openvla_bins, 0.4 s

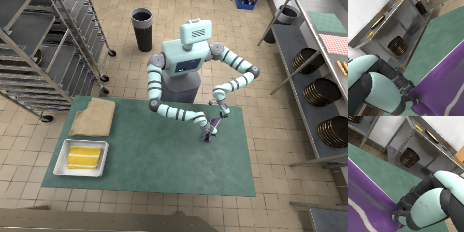R 261 120 1072, 13 41 90, 85 43 -32, 0, tips 14 28 104, 17 41 105, 4 41 104. L 355 5 1133, -3 60 80, -74 -55 38, 0, tips 13 -29 104, 19 -41 105, 5 -42 106. Base. Camera 1147, 7 -43 -90

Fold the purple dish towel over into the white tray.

119 125 97 121 141 133 0 128 128 128 128 128 128 128 128 128 124 131 94 118 140 134 1 128 128 128 128 128 128 128 128 128 128 128 128
